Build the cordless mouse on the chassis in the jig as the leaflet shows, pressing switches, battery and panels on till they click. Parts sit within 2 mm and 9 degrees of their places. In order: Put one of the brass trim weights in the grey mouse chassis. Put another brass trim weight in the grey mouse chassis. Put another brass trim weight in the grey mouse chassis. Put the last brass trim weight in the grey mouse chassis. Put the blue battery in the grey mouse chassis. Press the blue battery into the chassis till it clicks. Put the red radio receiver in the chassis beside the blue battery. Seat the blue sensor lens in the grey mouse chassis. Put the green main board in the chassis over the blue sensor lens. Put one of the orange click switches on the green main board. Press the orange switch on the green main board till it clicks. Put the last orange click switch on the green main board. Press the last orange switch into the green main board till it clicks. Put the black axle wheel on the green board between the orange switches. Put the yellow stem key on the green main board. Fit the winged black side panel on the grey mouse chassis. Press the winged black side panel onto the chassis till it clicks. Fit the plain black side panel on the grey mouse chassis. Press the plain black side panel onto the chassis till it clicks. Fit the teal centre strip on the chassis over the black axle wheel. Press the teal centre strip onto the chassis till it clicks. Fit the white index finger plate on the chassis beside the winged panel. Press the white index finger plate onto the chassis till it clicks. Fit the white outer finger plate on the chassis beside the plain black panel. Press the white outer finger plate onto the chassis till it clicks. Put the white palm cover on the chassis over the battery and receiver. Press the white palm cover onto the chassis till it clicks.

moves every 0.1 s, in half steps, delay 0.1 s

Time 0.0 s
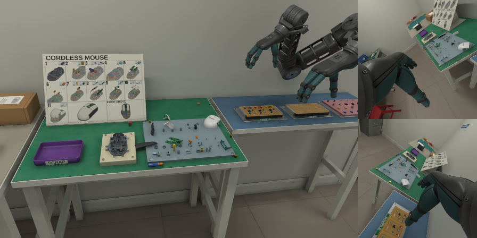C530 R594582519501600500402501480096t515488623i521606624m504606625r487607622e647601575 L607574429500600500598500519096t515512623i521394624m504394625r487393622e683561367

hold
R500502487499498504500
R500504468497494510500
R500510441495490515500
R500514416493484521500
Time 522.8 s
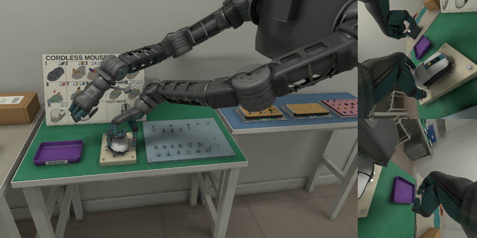C530 R417619453449585513469496405004t517533606i518561608m506544574r490540566e503569540 L456633439496594465597512522045t515494625i515411625m507457574r490460566e552563411

L501476498i500501500
L500492500
Li500499500
hold
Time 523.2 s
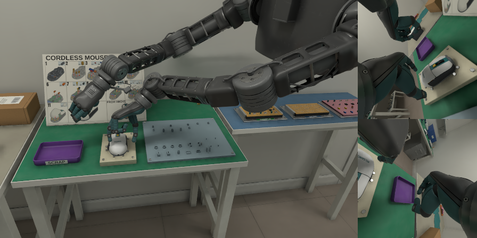C530 R417619453449585513469496405004t517533606i518561608m506544574r490540566e503569540 L456629439496594465597513522045t515494625i515412625m507457574r490460566e552562407

hold
Li500501500
Lt500497500i500505500
L500500500503500499500
L498500499506500499500t500497500i500505500
L497498498506500499500t500497500i500505500
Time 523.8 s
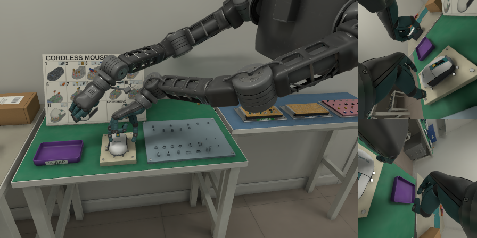C530 R417619453449585513469496405004t517533606i518561608m506544574r490540566e503569540 L456629439496594466597512522041t515492625i515416625m507457574r490460566e552562407

L496498500508500498500t500497500i500505500
L493496500513500499500t500497500i500505500
L493498500514500500500t500497500i500505500
L493498500515500498500t500497500i500505500
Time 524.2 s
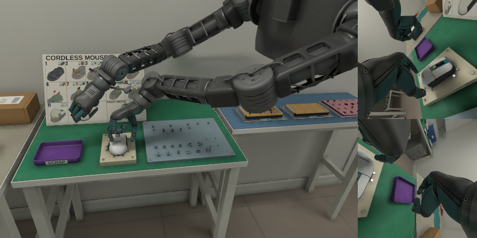C530 R417619453449585513469496405004t517533606i518561608m506544574r490540566e503569540 L455629439497596471597510523035t515489625i515421625m507457574r490460566e552562406

L493498500515500498500t500496500i500505500
L492498497515500498500t500496500i500505500
L492500497515500498500t500496500i500505500
L493502500515500498500t500495500i500505500e496492491
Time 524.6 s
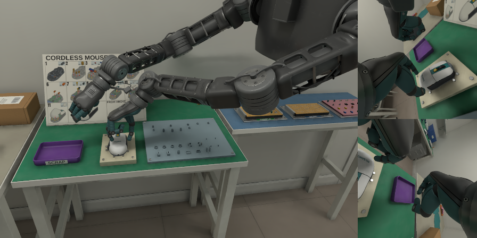C530 R417619453449585513469496405004t517533606i518561608m506544574r490540566e503569540 L454628440498598481597507524029t515486625i515426625m507457574r490460566e552562404

L493502500515500498500t500495500i500505500
L492500497514500497500t500495500i500505500e495488490
L492502497514500497500t500495500i500506500
L494500498511500498500t500495500i500506500
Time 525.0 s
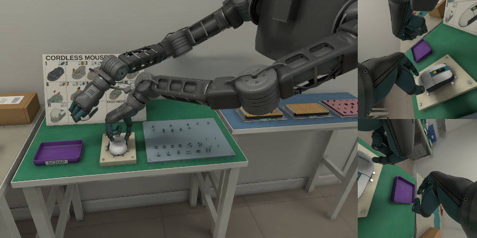C530 R417619453449585513469496405004t517533606i518561608m506544574r490540566e503569540 L452629440499600491597503524021t515481625i515432626m507457574r490460566e552561402

L497502501510500499500t500494500i500506500
L497502501507500500500t500494500i501506500
Lt500494500i501506500
L497500501503500499500t500494500i501506500
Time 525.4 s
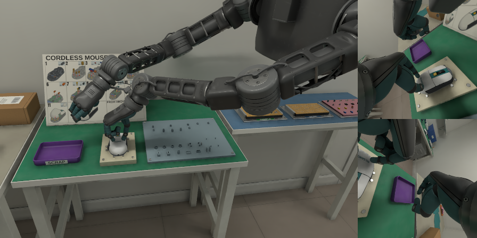C530 R417619453449585513469496405004t517533606i518561608m506544574r490540566e503569540 L451629440500600499597500524010t515474625i516440626m507457574r490460566e552561401

Lt500494500i501506500
L500500500t500494500i501506500
Lt499494499
Lt500494499i500503499
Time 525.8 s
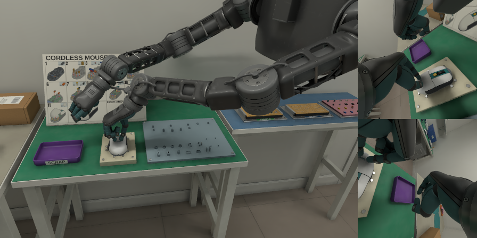C530 R417619453449585513469496405004t517533606i518561608m506544574r490540566e503569540 L451629440501600501597499524000t515467625i517446626m507457574r490460566e552561401

Lt500494500
L500502500
L500504500t500495500
L500508500t500497499i500499500
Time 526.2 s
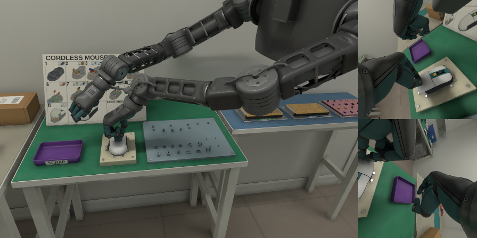C530 R417619453449585513469496405004t517533606i518561608m506544574r490540566e503569540 L451629440501600501597499524000t515463625i517451625m507457574r490460566e552561401

L500510500t500498499
L500510500
L500514500t501494498i500502499
L503520499t502488496i501507497m500500498r500500499
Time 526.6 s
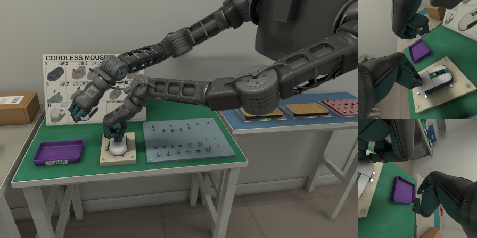C530 R417619453449585513469496405004t517533606i518561608m506544574r490540566e503569540 L451630440500600501597499524000t514463625i517451625m507457574r490460566e552561402

L504524498t503484495i502510496m500500497r500500497
L504526498t504482494i502511495m500500497
L502500501500500500500m500500497r500500497
L504500498t504484495i501507497m500500497r500500497
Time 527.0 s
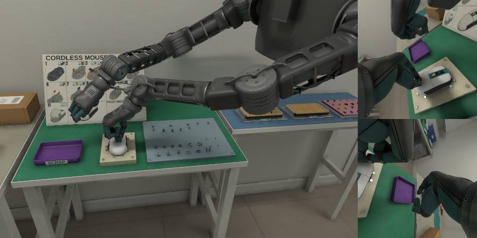C530 R417619453449585513469496405004t517533606i518561608m506544574r490540566e503569540 L450630441501600501597499524000t512463625i518455623m507456572r490460564e552561403

Lt504485495m500500497
Li502506497m500500497r500499498
Lt503486495i501506497
Li501505497r500499499
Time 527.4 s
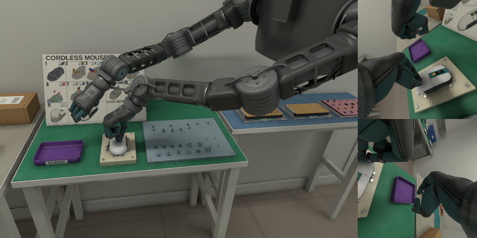C530 R417619453449585513469496405004t517533606i518561608m506544574r490540566e503569540 L451630441501600501597499524000t512462625i519455623m507456568r490459561e552561402

Lt503487495m500499498r500499498
L500498500t503484493i500512493m500500497r500500497
L501484498t502493496i499506496m500500499r500500499e495486490
L501464498t501509500i498490501m500501505r500501504e491472477
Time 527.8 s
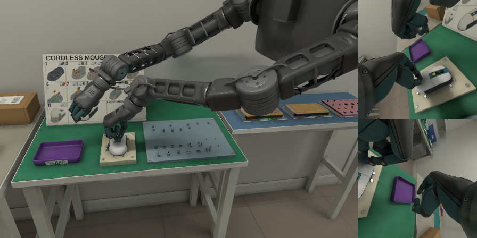C530 R417619453449585513469496405004t517533606i518561608m506544574r490540566e503569540 L451630441501600501597499524000t512458623i520452624m507456566r490458558e552561402

L499436497t503521501i500474502r500501508e489466469
L500418500t502522502i499473503m500500506r500502507e489466469
L500422500t501516501i498482501m499500505r500500504
L500442500t501506501i498494500e492472483
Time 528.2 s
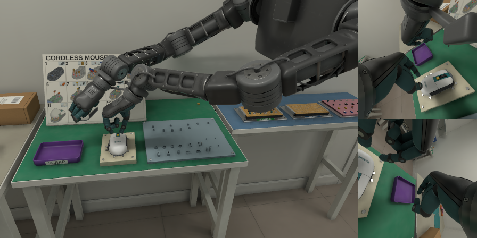C530 R417619453449585513469496405004t517533606i518561608m506544574r490540566e503569540 L451621440500600501597500524008t513470623i518437625m507457570r490460563e550555396

L500472500t501501500i498500499e494478491
L500490500498500499500t501499500e497488498
Li499501500
hold
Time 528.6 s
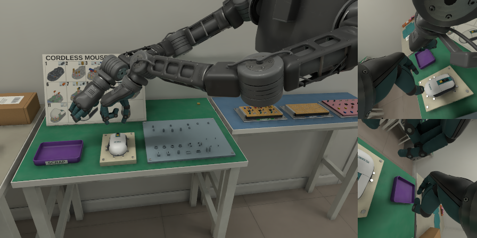C530 R417619453449585513469496405004t517533606i518561608m506544574r490540566e503569540 L451611440500600501597499524023t514480624i516426625m506457574r490459566e549551394

Lt500499500
hold
L500500500
hold
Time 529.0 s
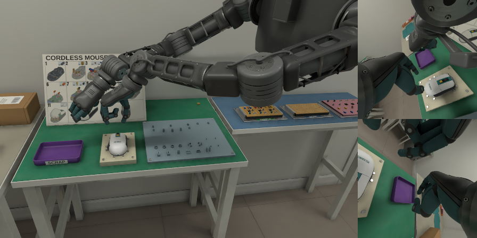C530 R417619453449585513469496405004t517533606i518561608m506544574r490540566e503569540 L451611440501600500597499524022t514479624i516426626m506457574r490459566e549551394

hold
hold
hold
hold
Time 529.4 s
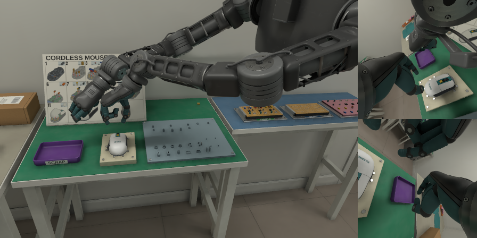C530 R417619453449585513469496405004t517533606i518561608m506544574r490540566e503569540 L451611440501600500597499524022t514479624i516426626m506457574r490459566e549551394

hold
hold
hold
hold
Lt501499501
done
